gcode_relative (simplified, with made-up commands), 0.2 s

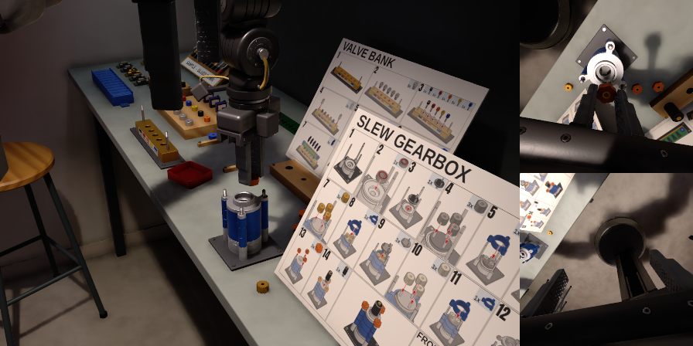R 366 -20 444, 0 0 -100, -25 -97 0, 110. L 436 360 152, 0 -1 -100, 65 76 0, 25. Camera 385 -447 567, 7 89 -46, 100 -9 -1

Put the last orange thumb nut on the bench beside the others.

T2 G91 G1 X21.8 Y36.0 Z-8.1 A0.2 B0.1 C-11.6 S0.0
